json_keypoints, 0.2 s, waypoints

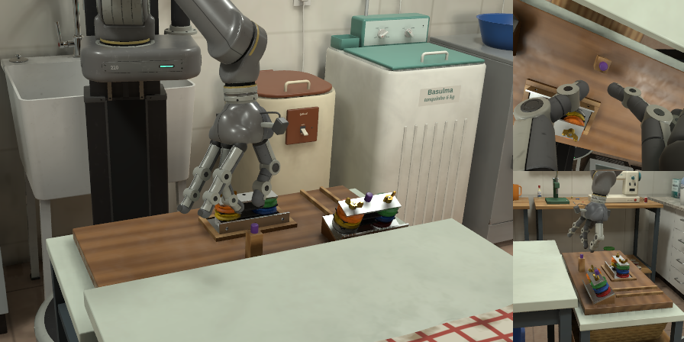R 726 175 935, 18 5 -98, 49 -87 5, 25, tips 0 -26 176, 30 122 159, 0 23 178, -30 119 162. Camera 1826 -81 1439, -90 22 -37, 23 97 3
{"arm": {"points": [704.0, 168.7, 1053.2, 714.9, 194.2, 934.3, 737.3, 154.9, 936.5], "thumb": [0.0, -25.5, 175.6], "index": [30.3, 121.7, 159.4], "middle": [0.0, 23.1, 177.9], "ring": [-30.3, 118.7, 162.3]}}

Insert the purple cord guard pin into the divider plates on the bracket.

{"arm": {"points": [722.8, 172.1, 1048.8, 741.0, 198.7, 930.9, 761.8, 157.6, 933.9], "thumb": [0.0, -25.8, 175.5], "index": [30.3, 124.8, 157.2], "middle": [0.0, 23.7, 177.8], "ring": [-30.3, 123.7, 157.8]}}
